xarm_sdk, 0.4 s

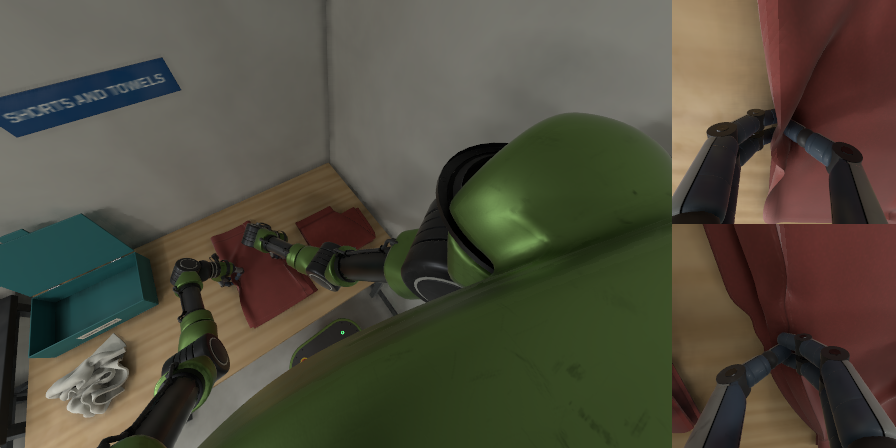R 547 -55 23, 1 10 -99, 2 99 10, 0, tips 0 -1 143, 12 2 145, -12 2 145. L 555 156 18, 0 -5 -100, -6 -100 5, 0, tips 0 7 141, 12 -9 144, -12 -10 145. Base. Head -35 60. Camera 89 -37 959, 41 -29 -87, -57 -82 0
right.set_servo_cartesian([547.4, -54.9, 23.1, 174.0, 0.3, 178.8])
right.set_gripper_position(0)
right.move_thumb(0.0, -0.6, 142.6)
right.move_index(11.5, 1.8, 145.1)
right.move_middle(-11.5, 1.8, 145.1)
left.set_servo_cartesian([555.5, 155.6, 18.2, 177.1, 0.0, -3.2])
left.set_gripper_position(0)
left.move_thumb(0.0, 6.6, 140.6)
left.move_index(11.5, -9.3, 144.1)
left.move_middle(-11.5, -9.9, 144.7)
base.move(0.0, 0.0, 0.0)
head.move(-34.9, 60.0)

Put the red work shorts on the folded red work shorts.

right.set_servo_cartesian([547.1, -56.7, 34.1, 174.5, 0.0, 178.8])
right.set_gripper_position(120)
right.move_thumb(0.0, -18.6, 145.4)
right.move_index(11.5, 17.4, 146.1)
right.move_middle(-11.5, 17.9, 146.2)
left.set_servo_cartesian([555.3, 155.0, 17.2, 177.1, 0.1, -3.2])
left.move_thumb(0.0, -11.3, 130.4)
left.move_index(11.5, 7.7, 136.5)
left.move_middle(-11.5, 8.9, 135.6)
base.move(-0.1, -0.1, 0.0)
head.move(-34.8, 60.0)
